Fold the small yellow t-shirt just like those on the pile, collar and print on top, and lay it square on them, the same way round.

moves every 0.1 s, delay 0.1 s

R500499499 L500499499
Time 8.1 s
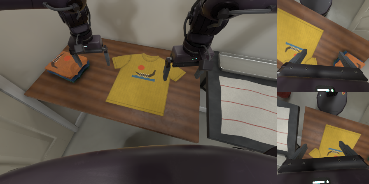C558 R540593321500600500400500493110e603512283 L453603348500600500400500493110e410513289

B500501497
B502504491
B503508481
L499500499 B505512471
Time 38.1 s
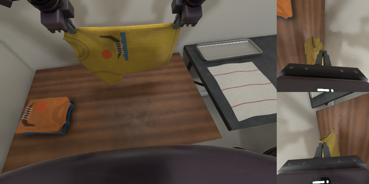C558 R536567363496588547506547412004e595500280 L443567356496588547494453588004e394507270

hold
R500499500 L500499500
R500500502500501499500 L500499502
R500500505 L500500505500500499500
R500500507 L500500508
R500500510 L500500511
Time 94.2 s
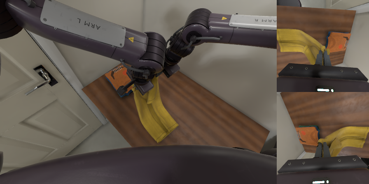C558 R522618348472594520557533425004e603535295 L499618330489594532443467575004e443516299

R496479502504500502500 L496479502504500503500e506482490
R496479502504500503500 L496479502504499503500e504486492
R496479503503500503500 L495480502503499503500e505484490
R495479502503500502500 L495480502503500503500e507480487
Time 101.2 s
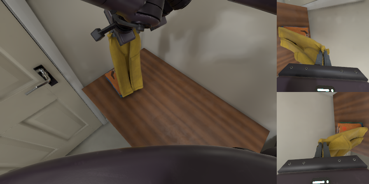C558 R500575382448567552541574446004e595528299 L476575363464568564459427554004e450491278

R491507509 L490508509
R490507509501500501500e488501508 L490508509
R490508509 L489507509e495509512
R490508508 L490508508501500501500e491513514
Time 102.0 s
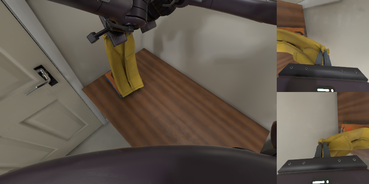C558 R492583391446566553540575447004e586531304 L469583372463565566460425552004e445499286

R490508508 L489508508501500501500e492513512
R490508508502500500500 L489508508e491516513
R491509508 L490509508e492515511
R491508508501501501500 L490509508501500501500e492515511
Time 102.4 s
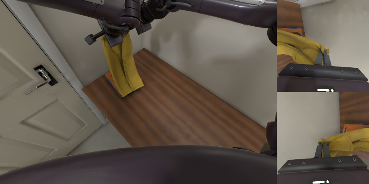C558 R488587395446565554540576449004e582533307 L464587377463565566461424552004e441504291

R490508507 L490508508e491516511
R491509507 L491508507
R491508508501500500500 L490509507501500500500
R491509508501500501500 L490509508
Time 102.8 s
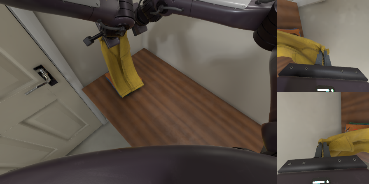C558 R484591399446564555539577449004e577536309 L460591381462564567461423551004e437509294

R491509508501500501500 L491509508501500501500e496514508
R491509508 L491509507e493518510
R492509507501500500500 L491509507e493517509
R491509507 L491509508502500500500e494516508
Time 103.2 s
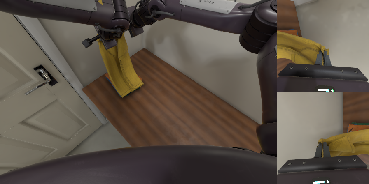C558 R480596403445563555538577450004e571539311 L457596385462563567462423551004e434514297

R492509507501500501500 L491509507e493517508
R493509506 L492509506501500501500e495516507
R494508506 L493508506e497514506
R494507505501501500500 L494507505e497513505
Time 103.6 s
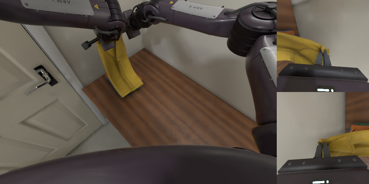C558 R477600407445562555538578450004e566543313 L454600389461562568463422550004e431520299

R494506504 L494506504501500500500e497512504
R495505503501500501500 L495505503e497512504
R496504503 L496504503e497512504
R498503503 L496504502e498511504
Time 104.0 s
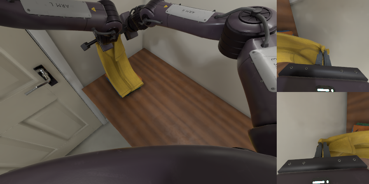C558 R474603409444561556537579451004e562545313 L451603391461562569463421549004e429524300

R498503501 L497503501501500501500e498510503
R499502500 L498502500e498512504
R499501499 L498501500e500508503
R500500499
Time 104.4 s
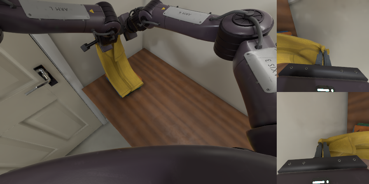C558 R473604410444561556537579451004e561546313 L450604392461561569463421549004e427527301

hold
R501499499
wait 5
R501498497 L501499498
hold
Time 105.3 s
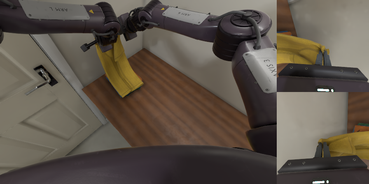C558 R473604411444561556537579451004e561546313 L450604392461561569463421549004e427527301

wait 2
R501499499
hold
L500498499
R501499499 L500498499500499500500
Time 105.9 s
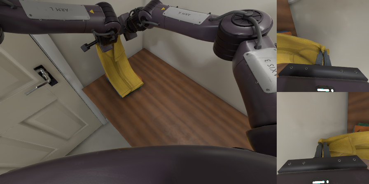C558 R474604410444561556537579451004e561546313 L450604392461561569463421549004e428527301

R501498501 L500497501
R500496503 L500497502
R500496503 L500496503
R500495503 L499496504
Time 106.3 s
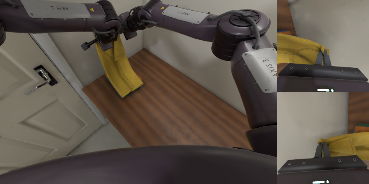C558 R474603412444561556537579451004e559546314 L450603394460561568463421549004e428527301

R500495503 L499495504
R500495504 L500495503
R501496503 L500496503
R501497501 L500497502
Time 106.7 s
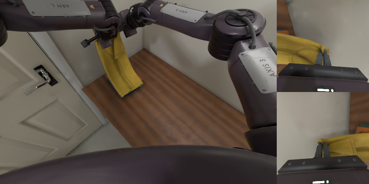C558 R473602414444561556537579451004e557546314 L450602396460561569463421549004e429527301

hold
hold
hold
hold
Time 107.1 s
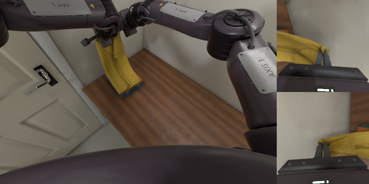C558 R473602415444561556537579451004e556546314 L450602396460561569463421549004e429527301

R501499499
hold
hold
hold
hold
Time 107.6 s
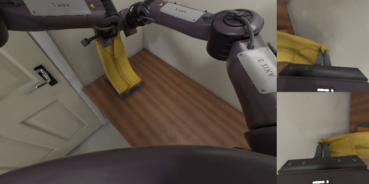C558 R473602415444561556537579451004e556546314 L450602396460561569463421549004e429527301

hold
R501500498 L499500498
R501501498 L499501498500501500500
R501503498500499500500 L500503498
R500505498 L500504498
R500507498 L500507498
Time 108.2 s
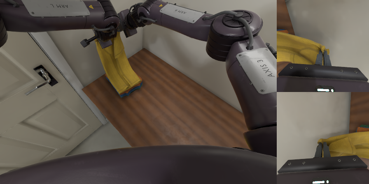C558 R473603415444561556537579451004e556547314 L450603396461561569463421549004e429527301

R501509497 L500509498
R501511497 L500511498
R501512497 L500513498
R500514497 L499514497
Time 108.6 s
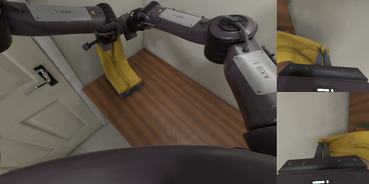C558 R473609415444561556538579451004e555550314 L450608396461561569463421549004e429530302

R500515497 L499515497
R500515496 L499516497
R500515496 L499515497e500517504
R501515494 L500514494e498518504
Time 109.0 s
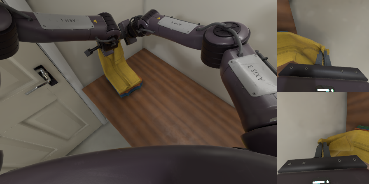C558 R473615414444561556537579451004e555554314 L450616396461561569463421549004e428535303

R502514492 L501514492501500500500e499513502
R504511490501501500500 L504512490e503508502
R506510488502501501500 L505510488501500501500
R508509487 L506509487501499501500
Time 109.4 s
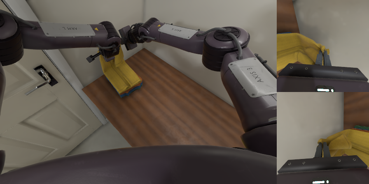C558 R474622410444560557537580452004e559556313 L451621392461560569463421549004e428538304

R507508487501500501500 L507508487502499501500
R507508487501500501500 L507507487502500501500
R507508486501500501500 L506508486
R507508486502500501500 L506508486501500501500
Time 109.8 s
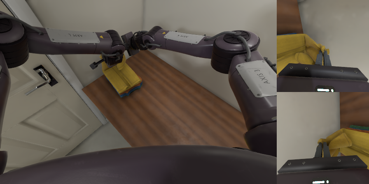C558 R477626405443559558536581453004e566558312 L453625387460559570464419547004e429541304

R507508487 L507508487501500502500
R507508487501500501500e508502498 L507507487501500502500
R507506487501500501500 L507507487502500501500
R507505487502500501500 L507506487
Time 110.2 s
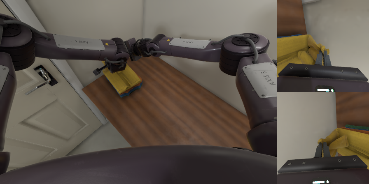C558 R480629400442557559535582455004e571559311 L456629382459557572466418545004e431544305

R507505488 L506505488501499501500
R507504489501500501500 L505504489501499501500
R505503490 L505504490501500501500
R504503492501500501500 L504502492501500501500
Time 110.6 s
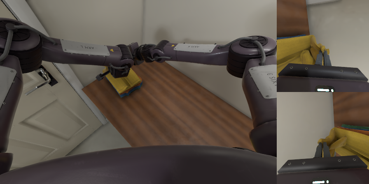C558 R482631396442555560533583456004e576560310 L459631377458555572466417544004e433546306

R503502494 L503501494e508501501
R502501496 L502501495
R501499497 L501500496501500500500
hold
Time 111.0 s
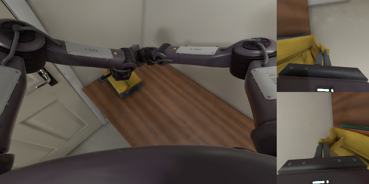C558 R483632394441554560533584457004e578560309 L460632376458554573467416543004e435546306

hold
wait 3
R499499499
hold
hold
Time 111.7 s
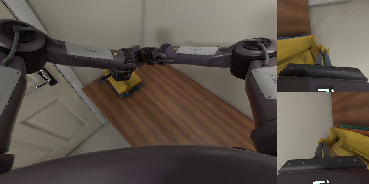C558 R483632394441554560533584457004e578560309 L460632376458554573467416543004e435546306

R500499499
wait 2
R500500498 L500500498
R501500497 L501500498500500501500
R502501496 L502501496
R503501496 L503502495
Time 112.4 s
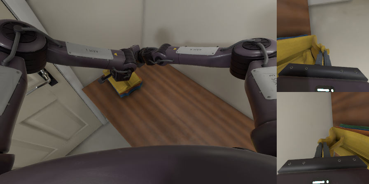C558 R484633394441554560533584457004e579561309 L460633375458554573467416544004e436547306

R504503494501499501500 L504503494501500501500
R505503493 L504503493
R506505492501500501500 L505504492
R506505491 L507506491502500501500
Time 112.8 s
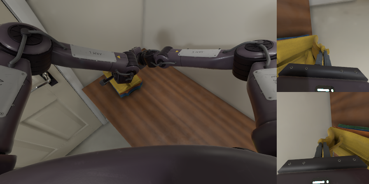C558 R485634392440553560532585458004e581562308 L462634373457553573468416543004e437549306

R507508490501500501500 L507508490
R508508491502500501500 L507509490
R508510491 L507508491501500501500
R508510491501500501500 L507509490502500501500
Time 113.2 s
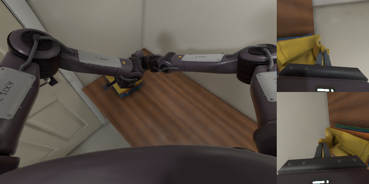C558 R489638388440551561531586459004e585564306 L466638370457552574469415542004e442553306

R507510491501500501500 L507510490502500501500
R506510491 L506511491
R506511492501500501500 L506511492501499501500
R506512492 L506512492
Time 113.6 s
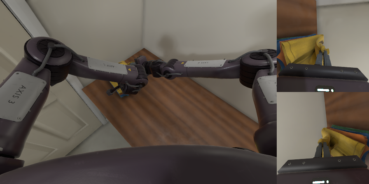C558 R492643385439550562531587460004e587567305 L469643366456550575470413540004e446559306

R506512493501500500500e499506499 L506512492501500501500
R505512493501500501500e497506500 L505512493
R505511493502500501500 L504512493501500500500
R505512493 L504512493502500500500
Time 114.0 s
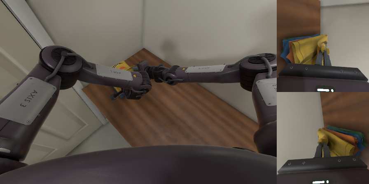C558 R494649382438548562529588462004e588569304 L471649364456548575471413539004e450564305

R504512495 L504512493
R504511495 L504510495501500501500
R503509496501501501500 L502509496
R502508497 L501508496
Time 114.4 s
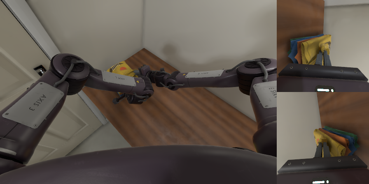C558 R497654380438547563529588463004e588573302 L473654362455547576472412538004e453569303

R501507497 L501507496e500508498
R501504498 L501504497e498509498
R501503498 L500503498e497508498
R500501498 L500501498e497505499
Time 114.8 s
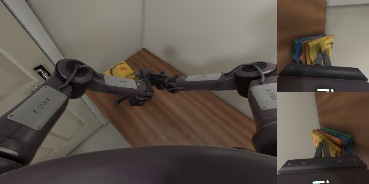C558 R497657379438546564528588463004e587574302 L474657361455547576472412538004e453572302

hold
hold
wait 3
L498499499
hold
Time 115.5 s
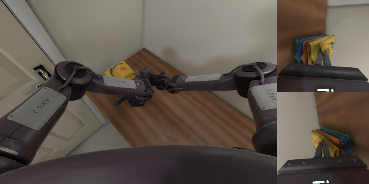C558 R497657379438547564528588463004e587574302 L474657361455547576472412538004e452572302

hold
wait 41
R500497499500500500520 L499498498500500500520
R500496499 L499496497
R500496499500500499500
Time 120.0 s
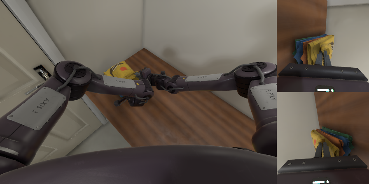C558 R497657379438546563528588463004e588574302 L474657361455547576472412538004e452572302

L500498498
hold
R499500498
L499499499
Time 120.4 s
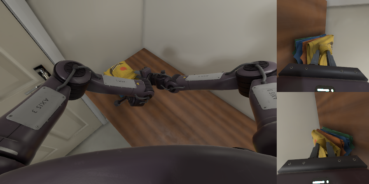C558 R498656379439547563529588463024e588574302 L474656361455547576472412538024e452572302

hold
R500499498 L499499498
R501499497 L500499496
R502498495498500499500 L502498494499500499500
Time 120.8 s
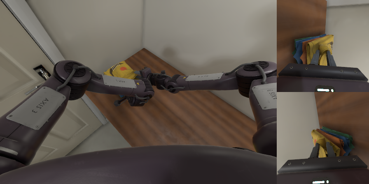C558 R498656379439547563529588463024e588574302 L474656360455547576472412538024e452572302

R504498492497500498500 L505498492497500498500
R505496491497500497500 L506497491496500496500e503488503
R506496489496500496500 L507495489496500496500e508481504
R509494488494500495500 L508493487494500495500e503481504
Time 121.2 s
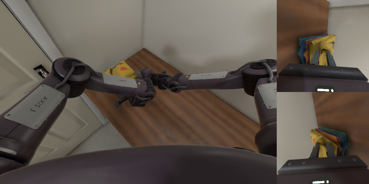C558 R500655375441553561532585458024e592570301 L477655357458553574468415542024e453568303

R510492486493500494500 L509493485493500494500e494485504
R509490486492500494500 L508491486492499494500e491486504
R508489486492500494500 L508489487492499494500e490485504
R508488488492500493500 L508487488492500494500e493481503
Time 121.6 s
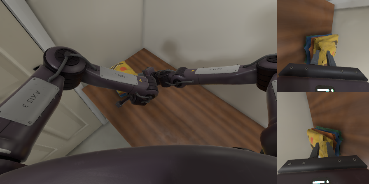C558 R505652370446564554539576448024e596562300 L481652351462565566461424552024e450561305

R507486489492499493500 L507486489492500494500e494476503
R505485491492499494500 L506486491492500493500e493474501
R504485492491500494500 L504485492492500493500e489474502
R503484493491500493500 L503484493492500493500e488473500
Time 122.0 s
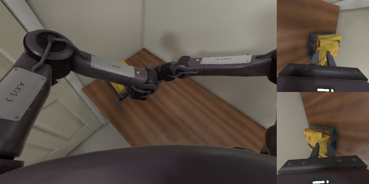C558 R508645366452576545546565440024e597555301 L484645347469576558454435560024e446549306

R502484493492500493500 L503484493491500494500e490474499
R502482495492500493500 L503483494492500494500e491475498
R503483496492500493500 L502483495492500494500e490476497
R502484497493500494500 L501485496493500494500e487482497
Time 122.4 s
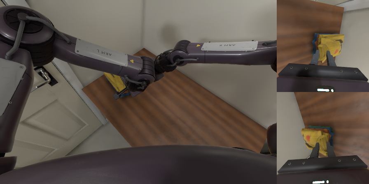C558 R509638364460585535552552432024e595547303 L486639345477585548449448568024e442538306

R500487497494500495500 L500487498494500495500
R499489498495500496500 L500489498495500496500
R499492498497500497500 L500491498497500497500
R500494498498500498500 L499494499498500498500
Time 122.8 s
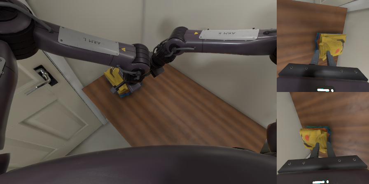C558 R510634363466589528555544429024e592544304 L486634345482589541446456572024e437534305

R500496498 L499496499
hold
hold
hold
hold
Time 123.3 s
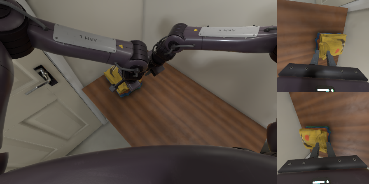C558 R510633363466590527555542428024e591543304 L486633345483590540445457572024e436534304

hold
hold
R499500499
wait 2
R499499498
hold
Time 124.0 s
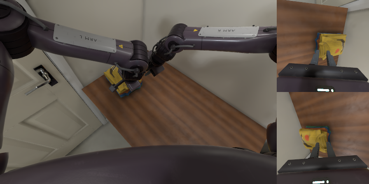C558 R509633363466590527555542428024e591543305 L486633345483590540445457572024e436534304

R498499500 L498499500
R496499502500500500496 L497500502500499500496
R494500504500500501500 L494500505
R492500506501500501492 L491501508501500501491
